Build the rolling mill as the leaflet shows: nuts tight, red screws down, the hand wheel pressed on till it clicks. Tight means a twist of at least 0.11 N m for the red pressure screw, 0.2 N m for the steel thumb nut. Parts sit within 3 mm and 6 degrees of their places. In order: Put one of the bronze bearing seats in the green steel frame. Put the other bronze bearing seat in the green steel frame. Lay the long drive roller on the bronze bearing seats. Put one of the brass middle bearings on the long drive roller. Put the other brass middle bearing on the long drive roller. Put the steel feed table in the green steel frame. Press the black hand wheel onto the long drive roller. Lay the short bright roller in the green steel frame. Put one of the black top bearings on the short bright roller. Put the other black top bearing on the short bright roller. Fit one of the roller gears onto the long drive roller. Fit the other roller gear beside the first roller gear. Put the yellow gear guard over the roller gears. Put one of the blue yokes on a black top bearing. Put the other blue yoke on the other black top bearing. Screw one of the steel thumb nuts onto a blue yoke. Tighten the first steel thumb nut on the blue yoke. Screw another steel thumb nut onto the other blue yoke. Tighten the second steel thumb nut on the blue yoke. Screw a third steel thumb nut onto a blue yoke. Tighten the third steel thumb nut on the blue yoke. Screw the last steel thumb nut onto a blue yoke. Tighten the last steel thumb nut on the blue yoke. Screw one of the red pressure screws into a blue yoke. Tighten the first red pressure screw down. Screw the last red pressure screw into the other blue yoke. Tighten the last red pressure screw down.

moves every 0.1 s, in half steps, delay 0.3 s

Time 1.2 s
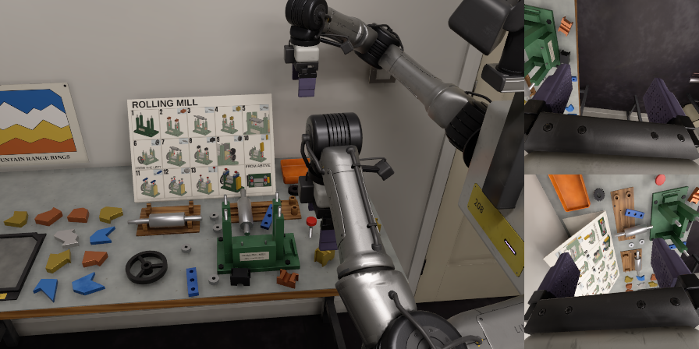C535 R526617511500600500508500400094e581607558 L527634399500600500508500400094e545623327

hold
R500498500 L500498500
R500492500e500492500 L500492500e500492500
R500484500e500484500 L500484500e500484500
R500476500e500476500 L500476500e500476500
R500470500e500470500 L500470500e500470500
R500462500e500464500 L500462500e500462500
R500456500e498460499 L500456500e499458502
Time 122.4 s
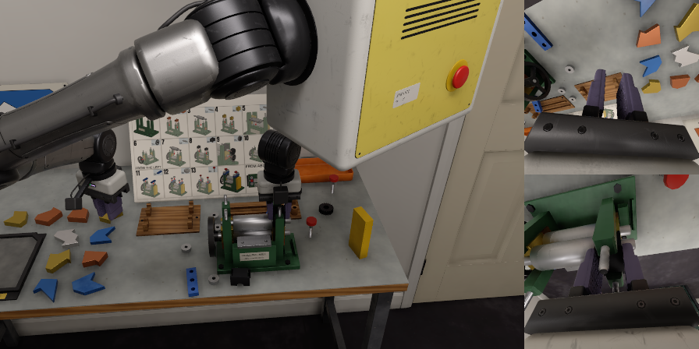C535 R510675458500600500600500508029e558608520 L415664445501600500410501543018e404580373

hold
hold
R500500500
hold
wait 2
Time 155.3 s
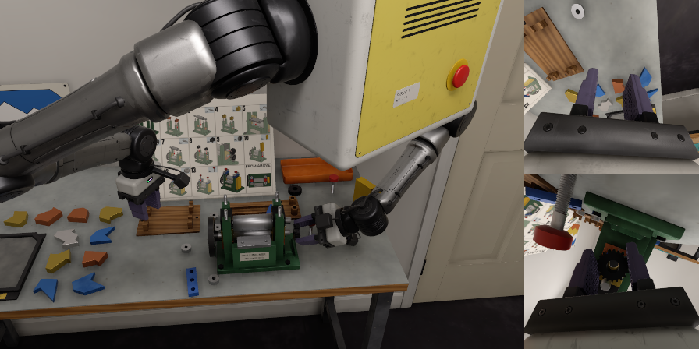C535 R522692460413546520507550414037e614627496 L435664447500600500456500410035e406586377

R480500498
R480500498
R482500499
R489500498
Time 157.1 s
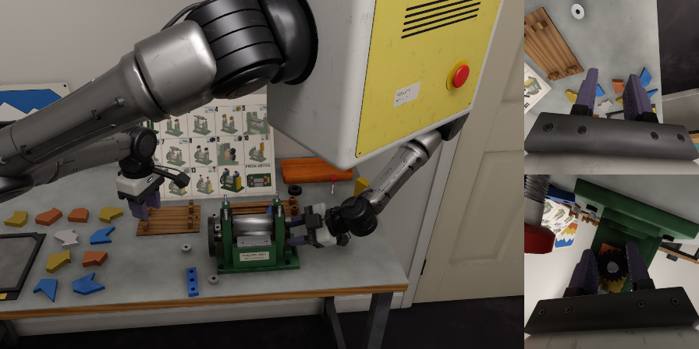C535 R516692460413546519507550414042e610628495 L435664447500600500457500410035e406586377

hold
R514492496
R531484495
R552474493501500498500
R560464500506500494500e546474517
R542462531523498476500e530468536
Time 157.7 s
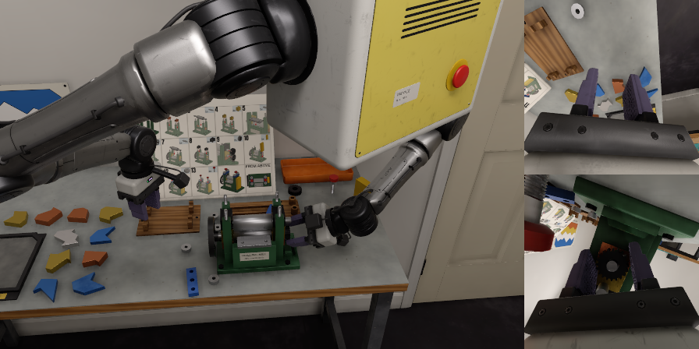C535 R517691459413546519507550414043e611628495 L434664447500600500457500410035e406586377

R515464569539496458500e502466552
R499468590544492449500e479468560
R495476592542490444500e465472561
R495486592542488439500e451476557
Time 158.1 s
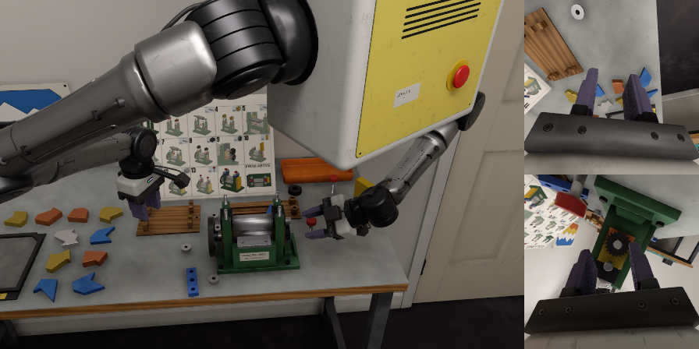C535 R527685459415549521510553416043e619623500 L435664447501600500456500410035e406586377

R492492593541488438500e442478552
R492496593538488439500e438478547
R494502594536486438500e435478543
R493508595533484436500e432478537
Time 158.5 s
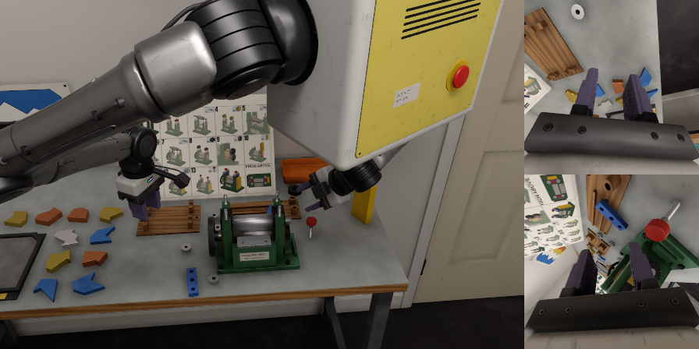C535 R528679478438570535539567437043e613616513 L435664447500600500456500410035e406586377

R494512594529486434500e429480530
R495518592528486433500e426484524
R494524589525486433500e425488517
R495532580519488439500
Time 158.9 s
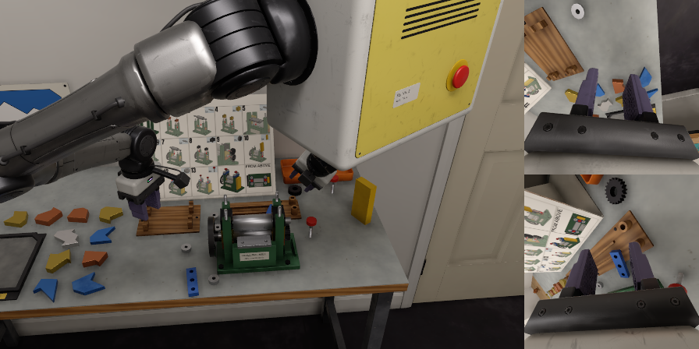C535 R526679501473580554578551465043e599611522 L435664447500600500456500410035e406586377

R495536564514492452500
R498538536507496472500
R499534513
R500520500
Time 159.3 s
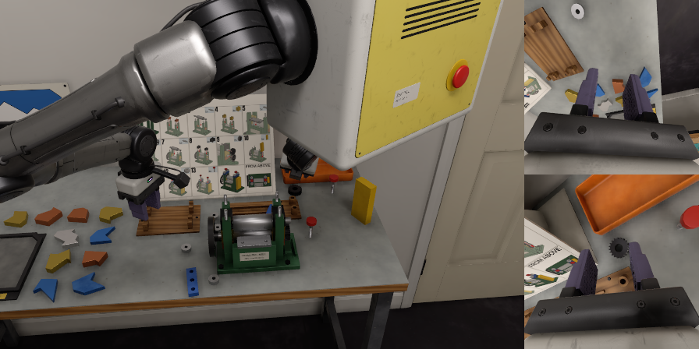C535 R525685521505574567597512480043e584609525 L435664447500600500456500410035e406586377

R501506498
R500500500
hold
R500502500500500500509
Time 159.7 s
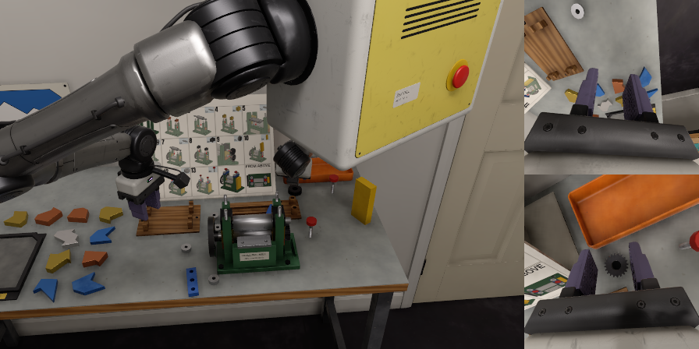C535 R525691525513571569598500482043e578611523 L435664447500600500456500410035e406586377

R499516502
R500530500
R501538498
R500542500
R499538502
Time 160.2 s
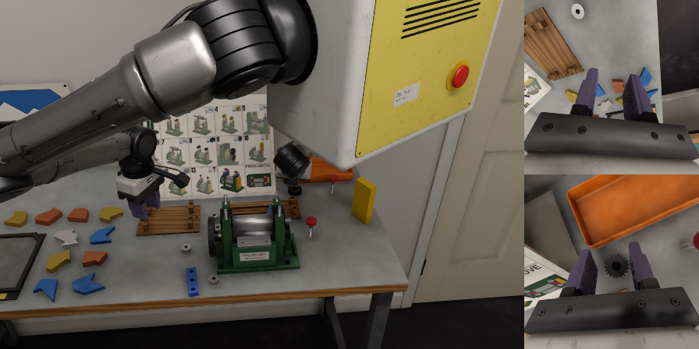C535 R525694526513571569598500482047e578611523 L435664447500600500457500410035e406586377

R498532499
R500518500
hold
hold
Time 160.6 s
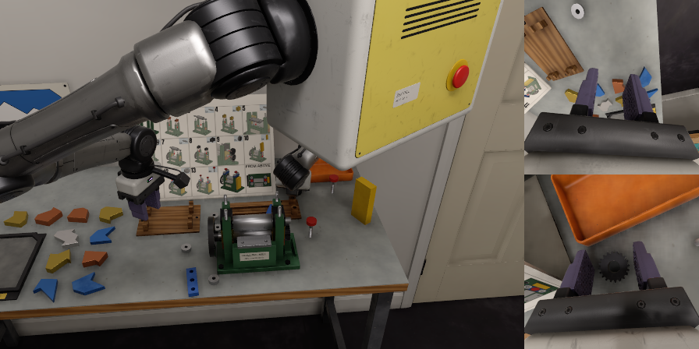C535 R525703526513571569598500482052e576615518 L435664447500600500457500410035e406586377

hold
R498500499501500498460
R500500500501500498460
R501500498500500500460
R501500498500500500460
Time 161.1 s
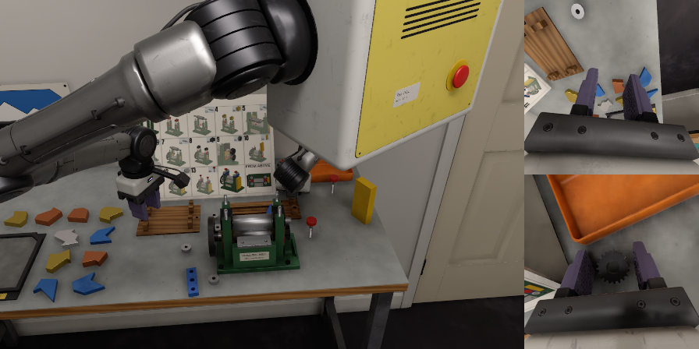C535 R525704526513571569598500482052e575616517 L435664447500600500456500410035e406586377

R500500500500500500462
hold
hold
hold
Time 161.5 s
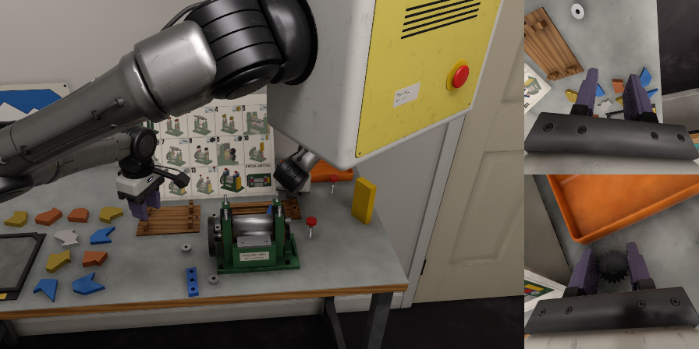C535 R525704525513570570598500482038e575617517 L435664447500600500456500410035e406586377

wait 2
R500484500
R499464497499500502500
R500442488498502511500e521472531
R502428473495506520500
R503428446490514541500
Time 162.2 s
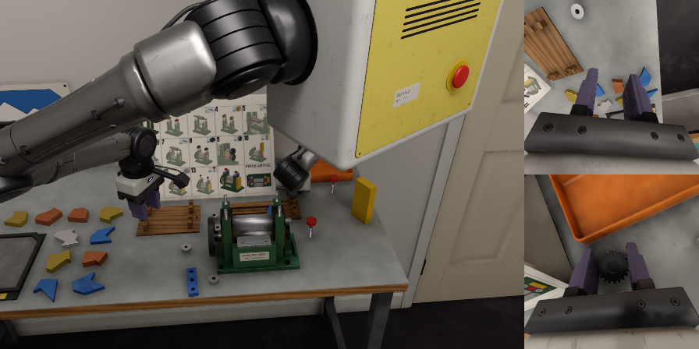C535 R525703525513571570598500482038e575616518 L435664447500600500457500410035e406586377

R504438421485520558500
R504454405481522565500
R503466403477524568500
R503480403472524567500
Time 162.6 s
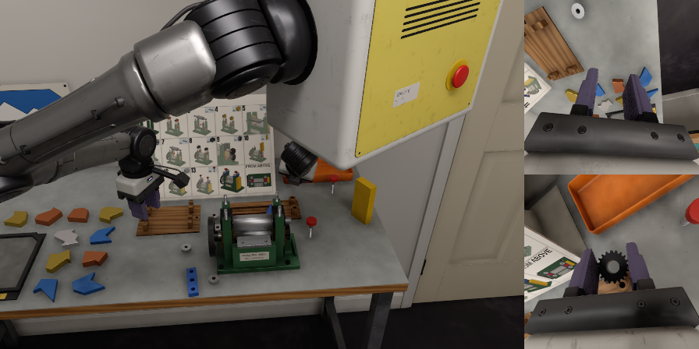C535 R525687516500576565594522474038e584611523 L434664447500600500456500410035e406586377

R505490404470522564500e561522463
R505498404467522562500e556524459
R503502403462524561500e559526451
R505506404460522560500e557526445
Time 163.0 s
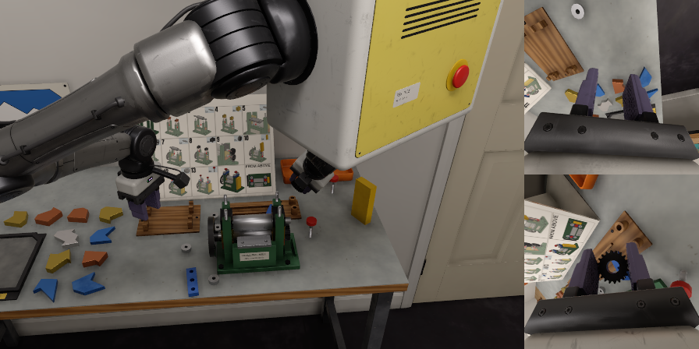C535 R526680495471580552568556452038e599615519 L435664447501600500456500410035e406586377

R504510405459520559500e552524442
R500512412458518552500e541522445
R494512423463514543500e526522448
R480508451478508526500
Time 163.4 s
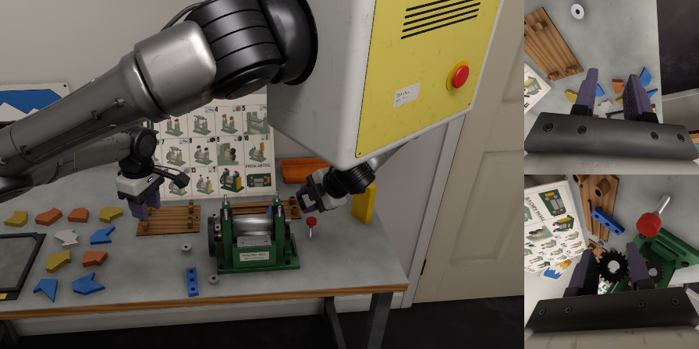C535 R527681474443573537529561426038e611620508 L435664447501600500457500410035e406586377

R471502478491502511500
R477500496
hold
hold
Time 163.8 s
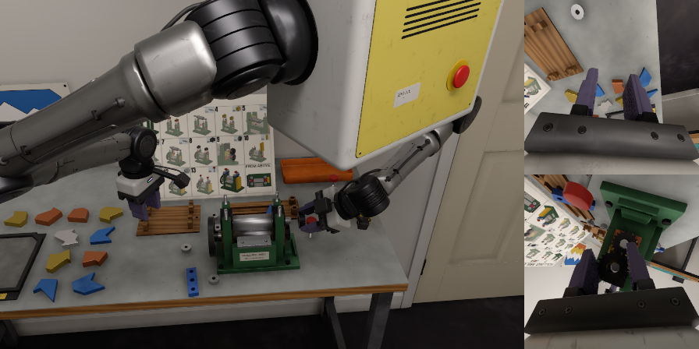C535 R524683460427563528507547412038e617625498 L435664447500600500457500410035e406586377

hold
R493498500498500499500
R487498499
R481498501
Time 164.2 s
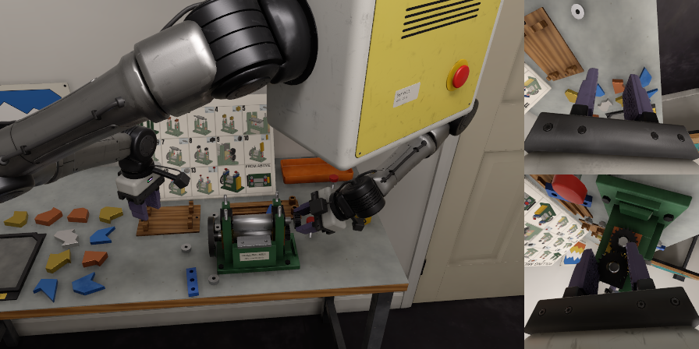C535 R523683460427562528507547412038e615626497 L435664447500600500456500410035e406586377

R481498501
R482498499
R482500499
R488500500
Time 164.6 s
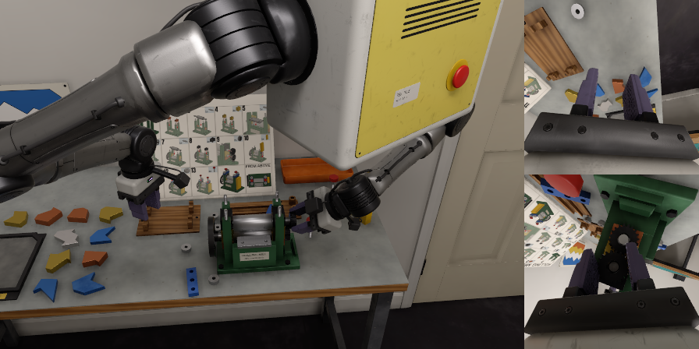C535 R520682460427563527507546412038e613627497 L435664447500600500456500410035e406586377

hold
hold
R500500500
R500500500501500498514
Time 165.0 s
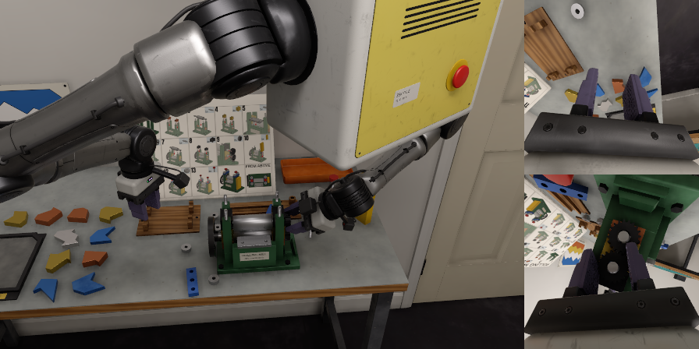C535 R516682460427563527507546412038e610628496 L435664447500600500457500410035e406586377

R500500500501500498506
hold
hold
hold
hold
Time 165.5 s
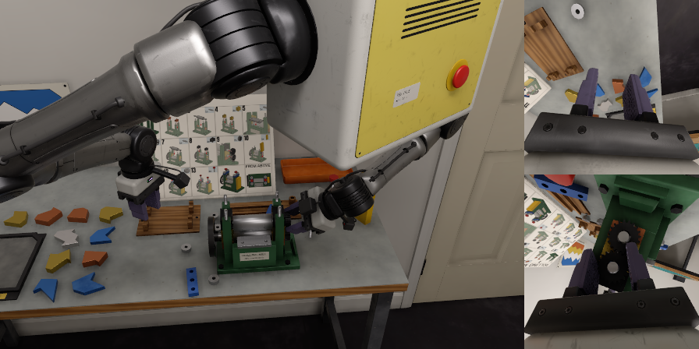C535 R517682460428563527508547412038e610628496 L435664447500600500456500410035e406586377

hold
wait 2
R512490495500500500526
R528476491
R549462487499498497500e535482511
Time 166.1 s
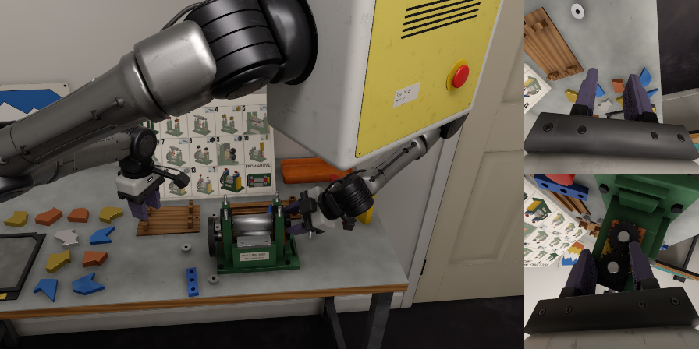C535 R517682460428563527507547412044e610628496 L435664447500600500457500410035e406586377

R562454492500498493500e544472521
R574462524497494473500e546452545
R588472556495488453500e542430571
R594478578492482442500e536414586
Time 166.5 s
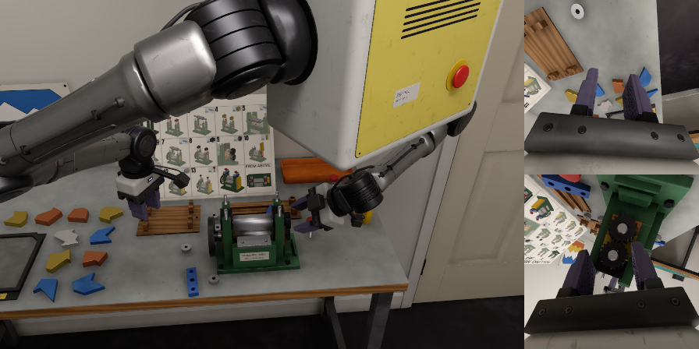C535 R523677458428564527508546412053e615626498 L435664447500600500456500410035e406586377

R593482582490480438500e529404586
R594480585488480437500e524398579
R595480583485480438500
R585486573485482447500
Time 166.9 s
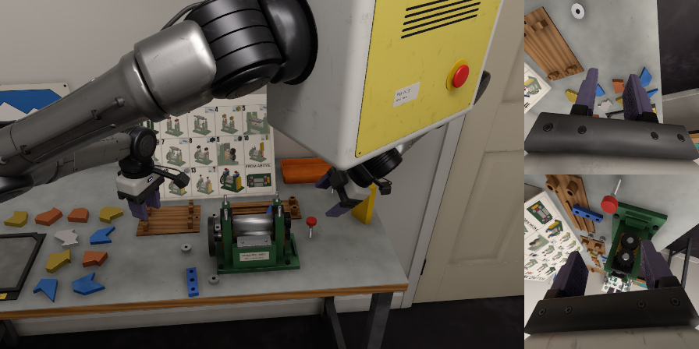C535 R541670468449584519529537412070e625611511 L435664447500600500456500410035e406586377

R569498561486484457500
R539518537490490473500
R513530514
R502522501499500497500
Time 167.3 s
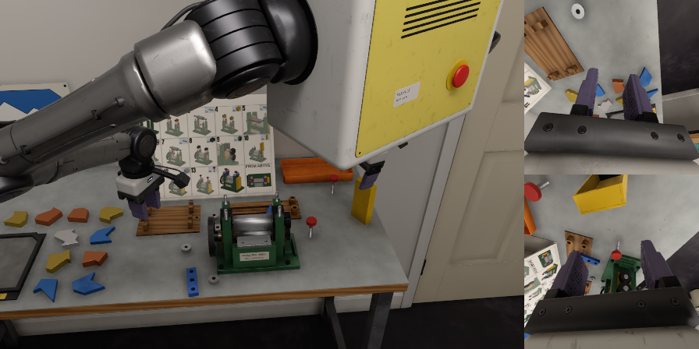C535 R561666485488599505553510416070e630591525 L435664447500600500456500410035e406586377

hold
hold
hold
hold
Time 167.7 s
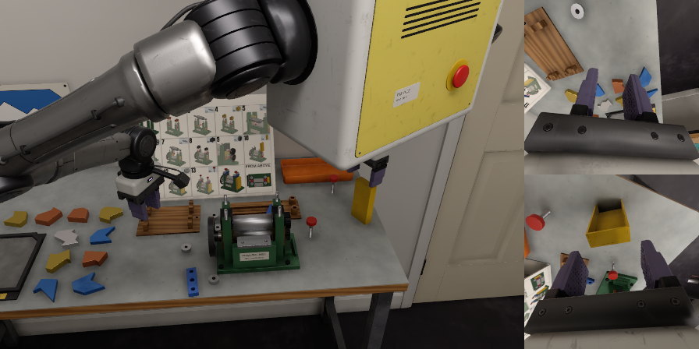C535 R566671490500600500557500418070e630588526 L435664447500600500457500410035e406586377

hold
hold
R499500502
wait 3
R500516500
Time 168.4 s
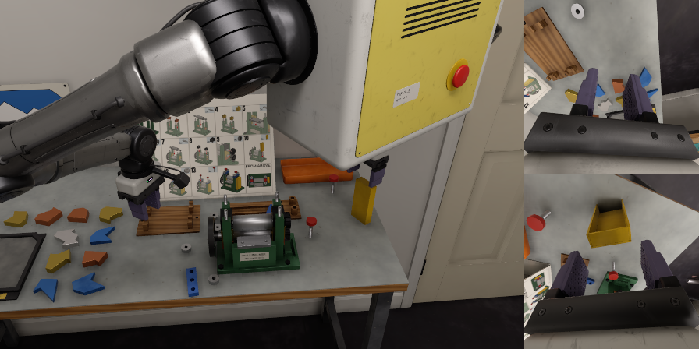C535 R566671490500600500557500418070e630588526 L435664447500600500457500410035e406586377

R502532501
R502540501
R502542501501498498500
R500540500
R500532500500500500500
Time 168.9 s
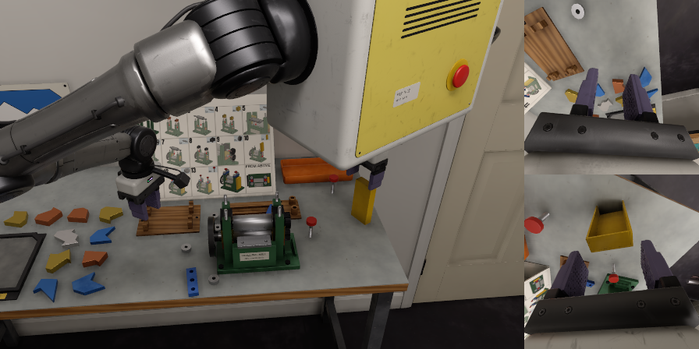C535 R566674490500600500557500418070e629590526 L435664447500600500457500410035e406586377

R500518500
hold
hold
hold
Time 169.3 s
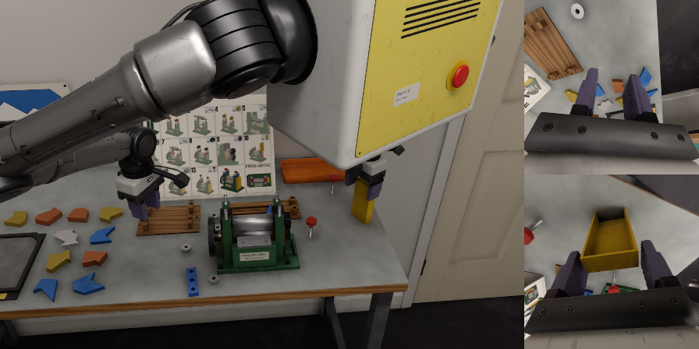C535 R566683490500600500557500418070e627594525 L434664447500600500457500410035e406586377

R500500500500500500460
R500500500500500500460
R500500500500500500460
hold
R500500500500500500460
R500500500500500500460
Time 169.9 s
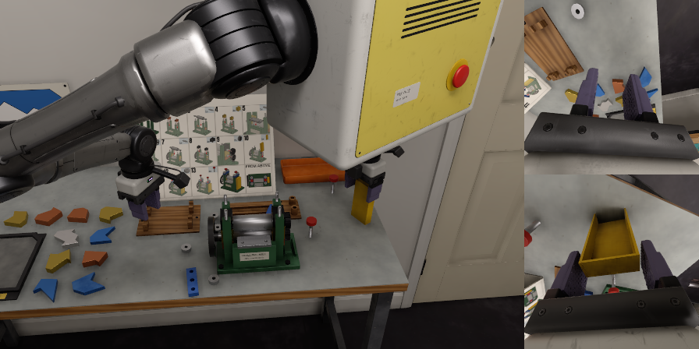C535 R566683490500600500557500418070e627594525 L435664447500600500457500410035e406586377

R500500500500500500490
R500500500500500500490
R500500500500500500490
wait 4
R500482500e500488507
R498462499500498500500e505480512
R490442497500484500500
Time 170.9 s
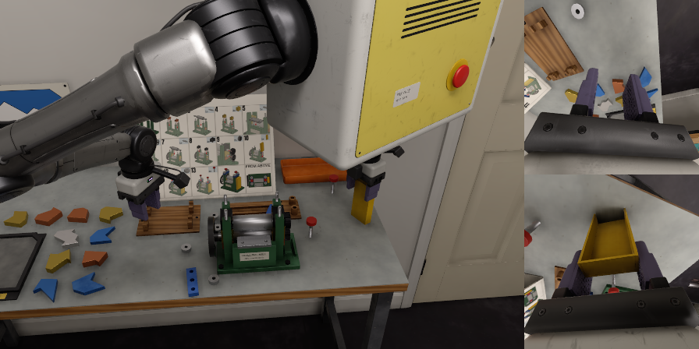C535 R566683490500600500557500418056e627594525 L435664447500600500457500410035e406586377

R477430491500466500500
R464434486500446500500
R455450481498430499500
R453464477498424499500
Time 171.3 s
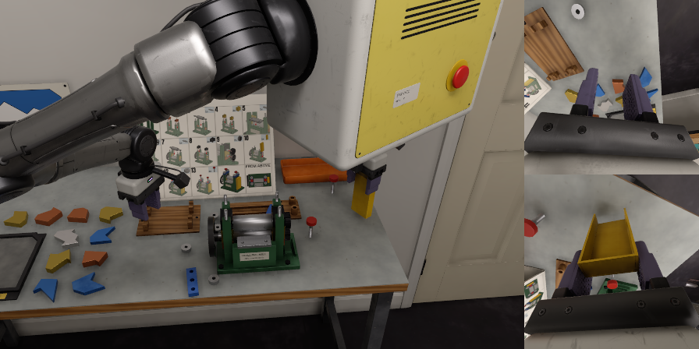C535 R566676490500600500561500421056e627591527 L435664447501600500456500410035e406586377

R454472476499424502500e430498529
R458478473499424502500
R462484471500422500500
R464488467500424500500
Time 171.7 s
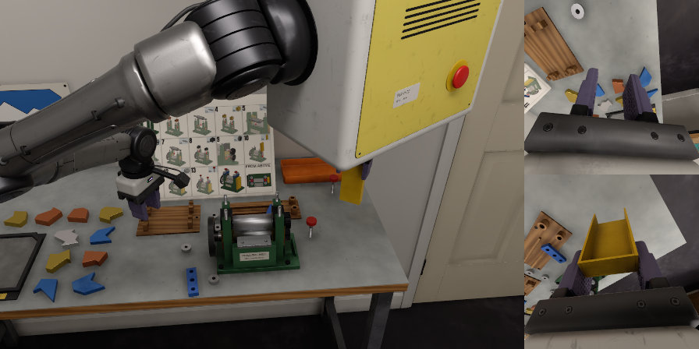C535 R557664486501600500591500460056e618589532 L435664447500600500457500410035e406586377

R464492467500424500500
R465496466500424500500
R466498464499424502500
R467498465499424502500
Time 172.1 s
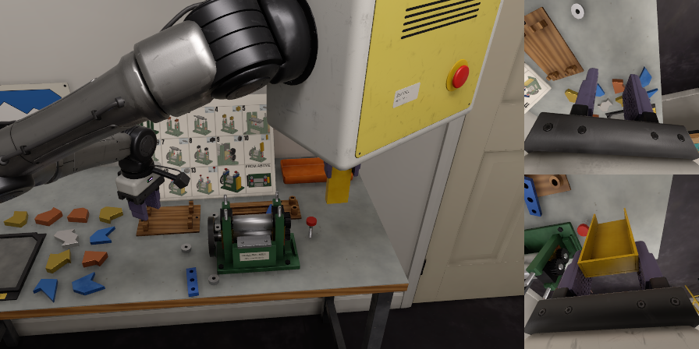C535 R548660479500600500598500517056e601590537 L435664447500600500457500410035e406586377

R467498465500424500500
R466502464500424500500
R466504464500424500500
R467510465500424500500e421498482
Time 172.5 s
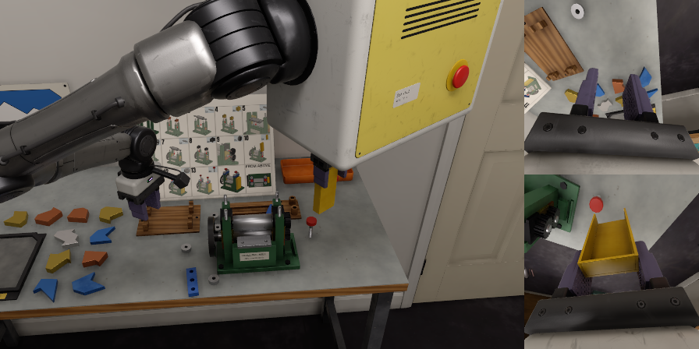C535 R541660472499600500572500569056e582590538 L435664447500600500457500410035e406586377

R469522466500428500500e435510476
R474550473498446499500e466534471
R475570483500466500500e495552469
R469558489499484502500
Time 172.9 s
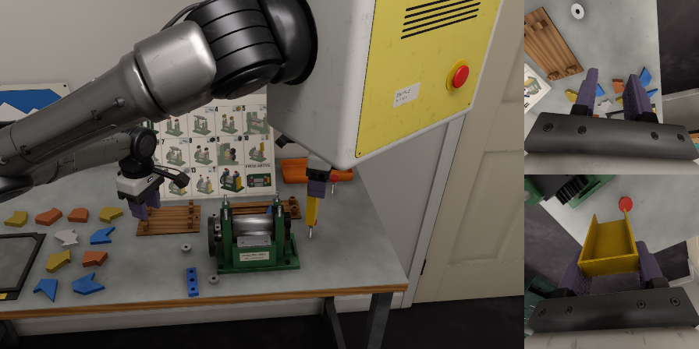C535 R533661464500600500521500598056e562588535 L434664447500600500457500410035e406586377

R459530495
R455512497
R464504498
R480500498
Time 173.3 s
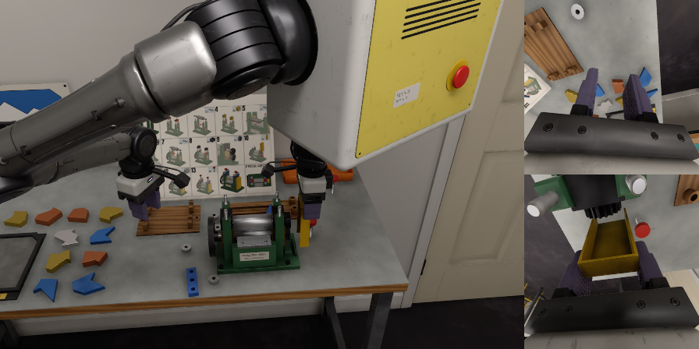C535 R527673459500600500492500600056e556596529 L435664447500600500456500410035e406586377

R495500501
hold
hold
R500508500501500498500
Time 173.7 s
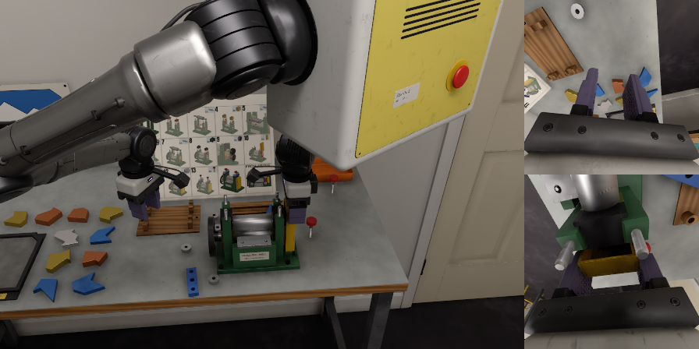C535 R519675459500600500492500600056e552596527 L434664447500600500457500410035e406586377

R500516500
R499520497
R500518500
R500510500
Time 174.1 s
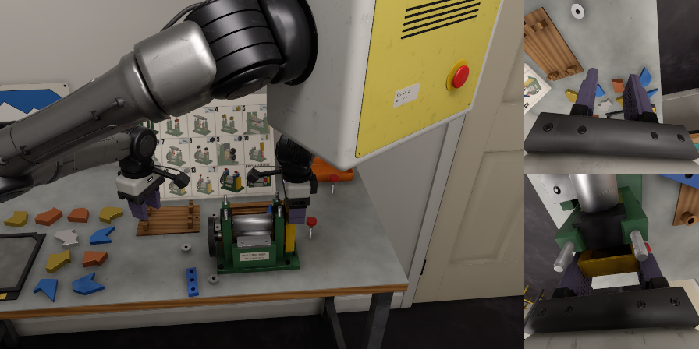C535 R519676459500600500492500600056e552597526 L435664447500600500456500410035e406586377

hold
hold
hold
hold
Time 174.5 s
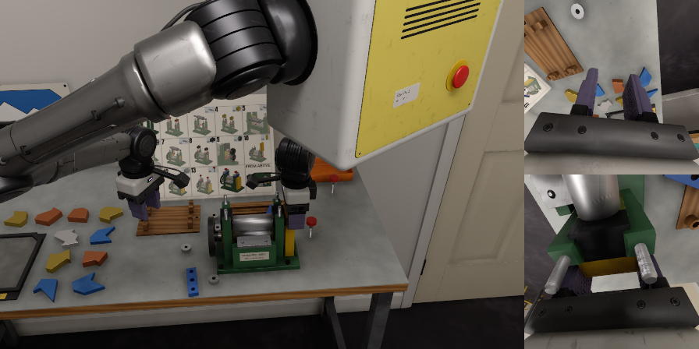C535 R519680459500600500492500600056e552599525 L435664447500600500457500410035e406586377

hold
R503500499
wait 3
R500500500501500498514
R500500500501500498506
hold
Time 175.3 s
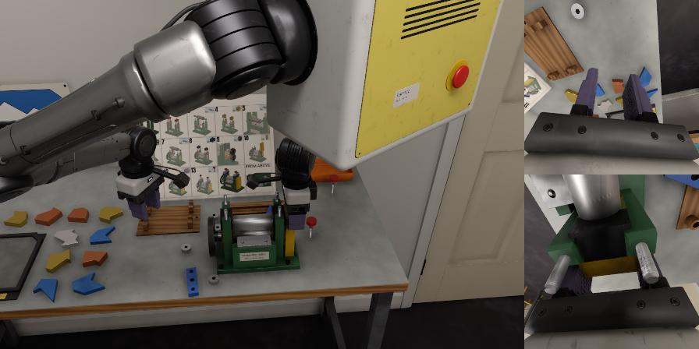C535 R519680459499600500492500600056e552599525 L434664447500600500457500410035e406586377

hold
R500500500
hold
hold
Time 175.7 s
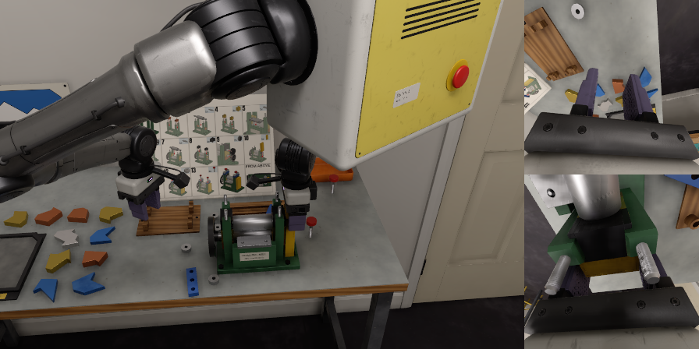C535 R519680459500600501492499600062e551599525 L435664447500600500456500410035e406586377

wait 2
R500484500 L507508495500508500503
R500462500 L516516488500518500500
R502438504500502500500 L530530480500530500500
R505424512500510500500 L540542470502542501500
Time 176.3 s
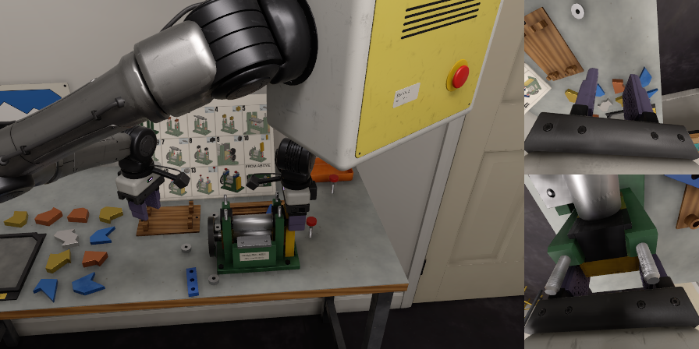C535 R519680459500600501492499600062e551599525 L435664447500600500457500410035e406586377

R519442543500536500500 L552552463500556500500
R533474575500562500500 L558560460500564500500e511524509
R540492590500574500500 L564564458500568500500
R540498590500576500500 L560562456500566500500
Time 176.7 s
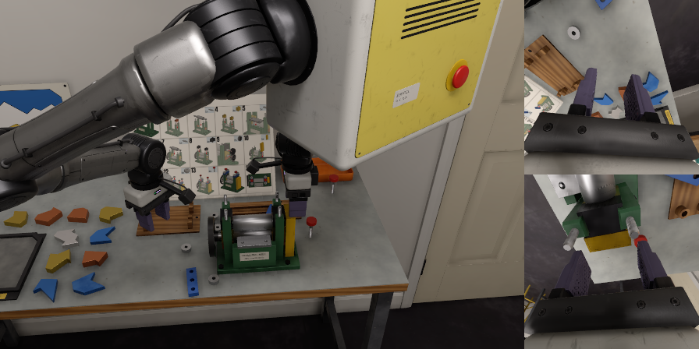C535 R520667460500600500495500600062e551592529 L440670442500600500438500422038e407589377

R538500589500574500500 L549560464500554500500
R540500590500574500500 L537558473500540500500
R540500590500576500500 L520548486500522500500
R540502590500576500500 L506534497
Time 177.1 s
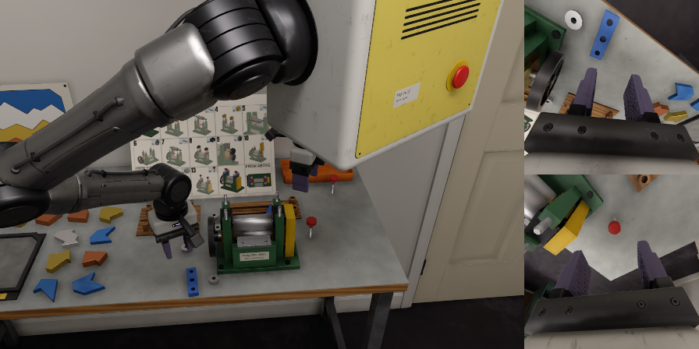C535 R527663475500600500539500592062e574589538 L452682434500600500410500456038e410595378

R539502592502574501500 L500518500
R540500590501574498500
R538500589500576500500
R537500588502574501500
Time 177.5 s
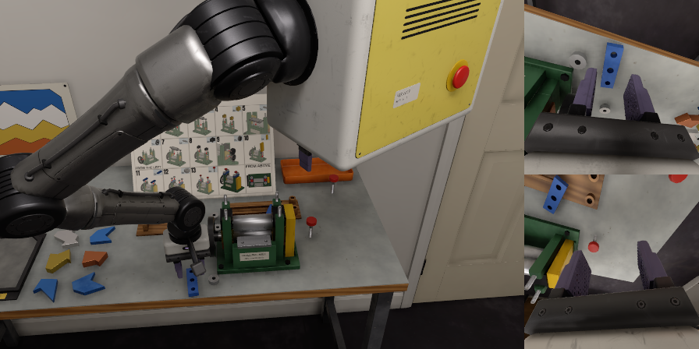C535 R536663498500600500587500549062e598584540 L459694430500600500402500480038e414601380

R536500581500568500500
R532500572500560500500
R523500555500544500500
R515500534500528500500
